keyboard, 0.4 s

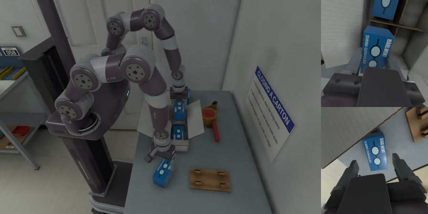R -15 757 484, -1 100 0, 88 1 -47, 85. L 81 716 816, 5 100 -1, -100 5 7, 57. Base. Camera 868, -2 66 75, 100 4 0

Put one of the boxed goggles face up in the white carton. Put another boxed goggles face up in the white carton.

L> a1 f42 l5 x4
